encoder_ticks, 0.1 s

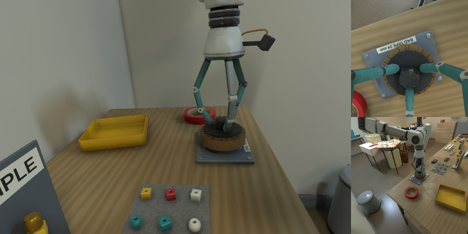R joints 128 42 -121 116 -73 73 164, 446 -119 72, 0 0 -100, 15 99 0, 42, tips 0 -27 200, 24 14 200, -23 14 199. Torso joints 251. Base. Camera 184 258 270, 70 -62 -37, -68 -73 -8
3508,2530,674,3365,1214,2877,3909,42,0,-27,200,24,14,200,-23,14,199,251,0,0,2048

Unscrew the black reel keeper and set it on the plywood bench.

3509,2530,673,3365,1215,2877,3918,42,0,-28,199,24,13,199,-24,14,199,251,0,0,2048
